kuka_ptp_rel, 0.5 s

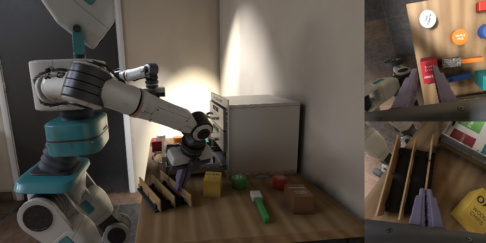R joints 99 61 -122 94 -54 64 -95, 410 -259 43, -19 47 -86, 93 37 0, 3. L joints 84 80 -74 130 -84 98 -42, 330 329 159, 0 0 -100, 100 -3 0, 34. Torso joints 290. Base. Camera 354 -1058 417, 9 98 -20, 99 -10 -4

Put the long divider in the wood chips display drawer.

R: PTP_REL {A1 5.16, A2 2.72, A3 1.29, A4 4.14, A5 2.23, A6 4.71, A7 2.04}
R: GRIP(0.0)
L: PTP_REL {A1 -0.20, A2 0.05, A3 -0.15, A4 0.04, A5 -0.23, A6 -0.25, A7 -0.04}
SET_torso({t1 1.6})
